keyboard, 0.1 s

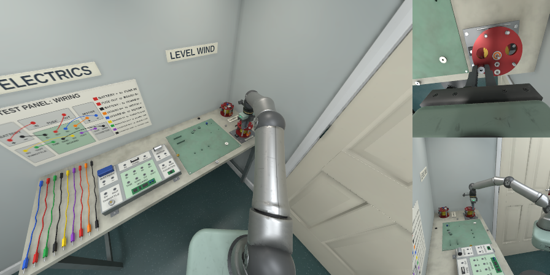R 260 619 713, 0 100 0, 86 0 51, 15. Head 2 45. Camera 719, 0 71 70, 100 0 0

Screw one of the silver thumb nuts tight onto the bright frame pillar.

> e12 x15
